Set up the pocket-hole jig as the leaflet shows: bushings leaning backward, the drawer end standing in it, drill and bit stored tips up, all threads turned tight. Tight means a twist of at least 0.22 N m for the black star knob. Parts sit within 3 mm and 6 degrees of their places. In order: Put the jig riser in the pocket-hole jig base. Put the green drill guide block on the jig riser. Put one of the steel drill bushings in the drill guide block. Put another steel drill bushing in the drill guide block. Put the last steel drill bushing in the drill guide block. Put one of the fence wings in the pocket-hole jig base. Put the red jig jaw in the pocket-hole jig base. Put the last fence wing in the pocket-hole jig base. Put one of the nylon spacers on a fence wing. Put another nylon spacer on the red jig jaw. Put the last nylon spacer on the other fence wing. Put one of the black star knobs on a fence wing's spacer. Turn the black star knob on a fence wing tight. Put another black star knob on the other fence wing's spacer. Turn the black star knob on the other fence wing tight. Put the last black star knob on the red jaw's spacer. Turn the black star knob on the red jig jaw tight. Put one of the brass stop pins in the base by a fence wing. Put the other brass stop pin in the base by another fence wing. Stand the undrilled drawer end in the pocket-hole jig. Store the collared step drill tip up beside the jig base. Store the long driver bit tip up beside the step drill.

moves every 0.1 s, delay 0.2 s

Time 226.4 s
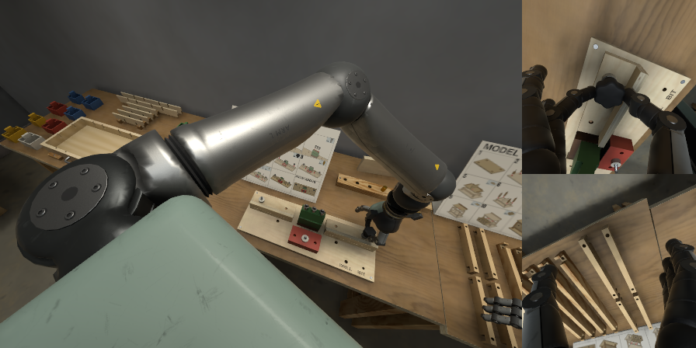C553 R659650245500600501426500567126t500425645i523574647m500574647r477574647e633543185 L591661313499600500491500400029t500525645i523421645m500478646r477423645e530545324 E542553

L498499500t500497499m500505499
Lt500501500i500499500m500499500
Li500499500
Lt500501500m500499500
Lm500499500
Lt500503500m500497500
Lt500505500i500492496m500495500r500492496
Lt500506500i500487492r500484491
Lt500503500i500483489r500483490
Li500485489r500484490
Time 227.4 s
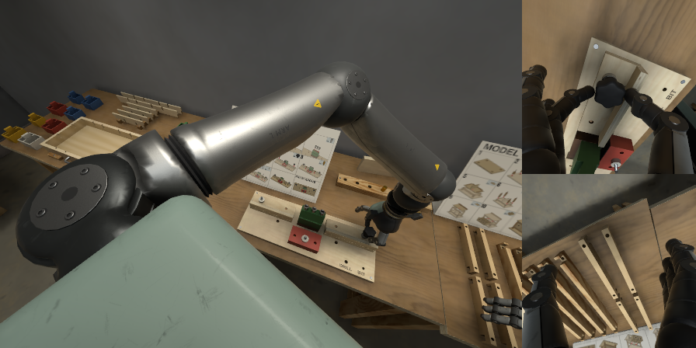C553 R659650245500600500426500567126t500425645i523574647m500574647r477574647e633543185 L591661313499600500492500400037t500529645i523420645m500474647r477422645e531545323 E542553

Li500488491r500489492
L499500500500497500500r500492494
L499500500500478500500
L499499499500458500500i500498498r500496497
L498499500500449500500r500498498
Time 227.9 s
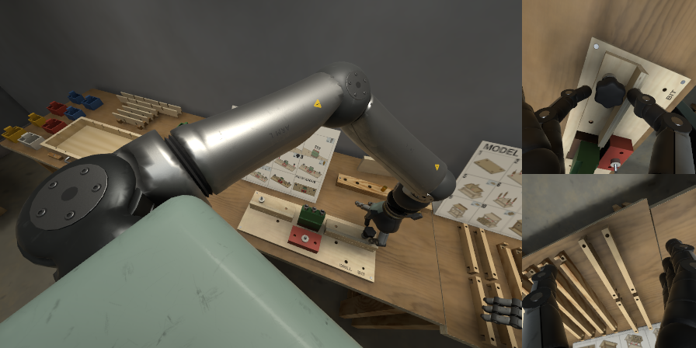C553 R659650245500600500426500567126t500425645i523574647m500574647r477574647e633543185 L591661313499600500493500400043t500532645i523400631m500471647r477400632e531545323 E542553

L498499500500447499500
L498499500500448500500r500498498
L498499500500447500500
L498499500500447500500
L498499500500448500500
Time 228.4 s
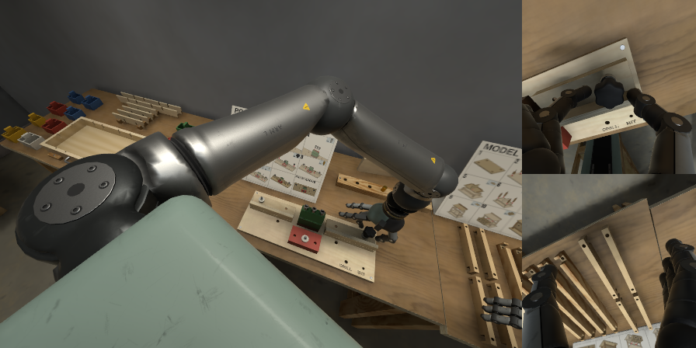C553 R659650245500600500426500567126t500425645i523574647m500574647r477574647e633543184 L591661313500600500574500433043t500532645i523398629m500471647r477400631e528553327 E542553

L498500500500447500500
L498500499500448500500e499509498
L498499499500447500500e501503497
L499499500500448500500e503500496
L499499500500448500500e504500496
